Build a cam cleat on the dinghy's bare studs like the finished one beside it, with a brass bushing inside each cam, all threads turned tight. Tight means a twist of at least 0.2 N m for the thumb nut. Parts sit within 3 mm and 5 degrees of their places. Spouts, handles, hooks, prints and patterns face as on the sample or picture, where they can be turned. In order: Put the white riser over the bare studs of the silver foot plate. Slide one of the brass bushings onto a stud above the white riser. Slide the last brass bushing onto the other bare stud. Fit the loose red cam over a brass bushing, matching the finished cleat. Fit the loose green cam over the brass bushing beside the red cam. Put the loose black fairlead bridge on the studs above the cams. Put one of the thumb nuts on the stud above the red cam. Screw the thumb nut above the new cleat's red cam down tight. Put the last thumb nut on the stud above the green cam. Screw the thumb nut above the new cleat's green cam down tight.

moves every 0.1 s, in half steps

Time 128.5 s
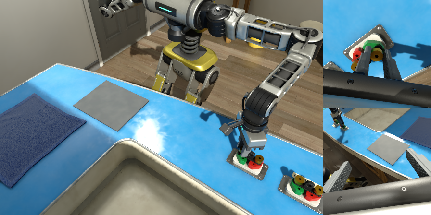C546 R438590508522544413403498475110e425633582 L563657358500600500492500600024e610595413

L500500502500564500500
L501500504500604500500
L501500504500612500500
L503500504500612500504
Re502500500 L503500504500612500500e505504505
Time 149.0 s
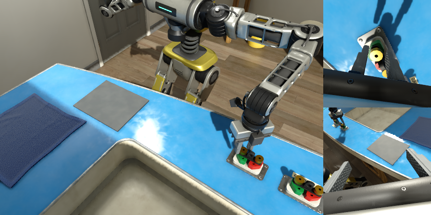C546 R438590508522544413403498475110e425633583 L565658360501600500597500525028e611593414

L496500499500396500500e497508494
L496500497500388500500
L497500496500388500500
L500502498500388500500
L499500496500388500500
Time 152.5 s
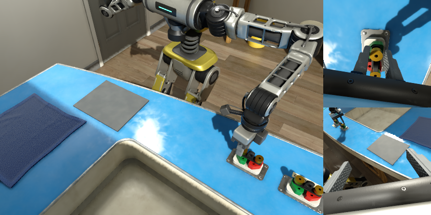C546 R438590508522544413403498475110e425633583 L564658359500600500574500568028e611593413

L497500496500390500500
L497500496500390500500
L500500498500404500489
L500500500500480500500
L502500502500564500500
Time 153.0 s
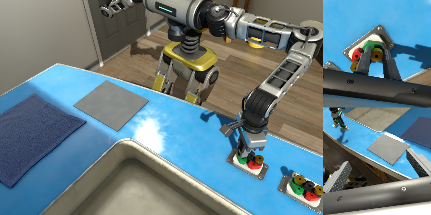C546 R438590508522544413403498475110e425633583 L563658358500600500492500600023e610594413

L503500504500604500500
L503500504500610500500
L503500504500612500500
L504500503500612500500e504504503
L504500501500612500500
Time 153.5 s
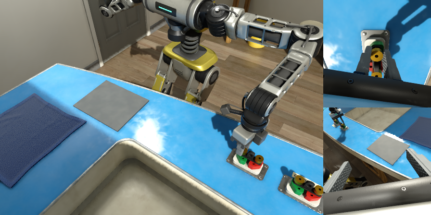C546 R438590508522544413403498475110e425633583 L564658359500600500583500556023e611594413

L504500501500598500510
L502500502500520500503
L498500500500436500500
L496500499500398500500
L496500497500390500500
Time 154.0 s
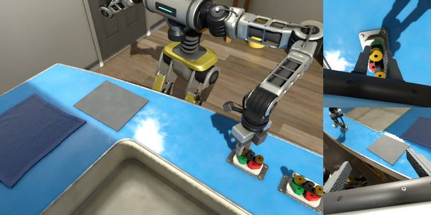C546 R438590508522544413403498475110e425633583 L564658359500600500580500559028e611593414

L497500496500388500500
L497500496500388500500
L497500496500388500500
L499500496500404500490
L500500500500482500500
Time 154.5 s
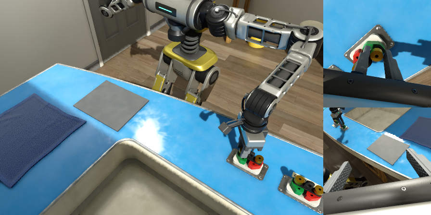C546 R438590508522544413403498475110e425633583 L564658358500600500493500600028e610594413

L501500504500564500500
L501500504500604500500e504506501
L501500504500612500500
L501500504500612500500
L504500503502612500500
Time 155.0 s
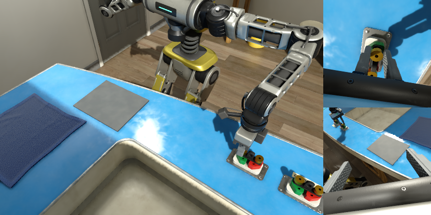C546 R438590508522544413403498475110e425633583 L564658359501600499569500572025e611594413

L504500503502612500504
L504500501500604500504
L504500501500566500504
L502500502500526500500
hold
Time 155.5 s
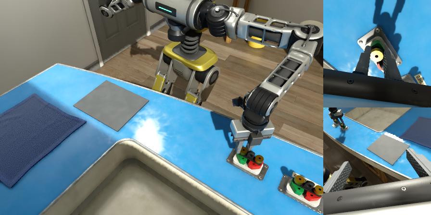C546 R438590508522544413403498475110e425633583 L564658360500600500599500510025e611593414

hold
hold
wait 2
L502500500500492500510
L500500500500452500504
L498500498500412500500
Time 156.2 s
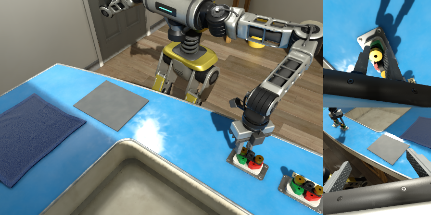C546 R438590508522544413403498475110e425633583 L564658360500600499595500533028e611593414

L496500497502394500500
L496500497502388500500
L496500497500388500500
L498500498500388500500e499508496
L497500496500388500500
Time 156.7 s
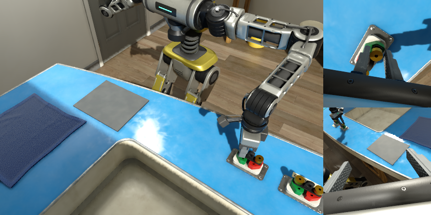C546 R438590508522544413403498475110e425633583 L564658359500600500520500598028e610594413

L499500496500404500489
L502500500500482498500
L500498502500564500500
L501498504500604500500
L503500504500612500500
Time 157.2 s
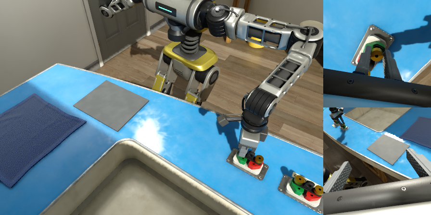C546 R438590508522544413403498475110e425633583 L564658359500600500544500590025e610594413

L503500504500612500500
L503500504500612500500
L503500504500612500504
L504500503500596500510
L502500502502520500503
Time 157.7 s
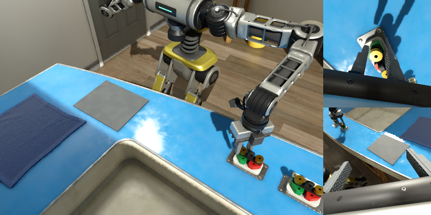C546 R438590508522544413403498475110e425633583 L565658360500600500598500521033e611593414

L498500498500438500500e499510496
L496500497500398500500
L496500497500388500500
L498500498500388500500
L497500496500388500500
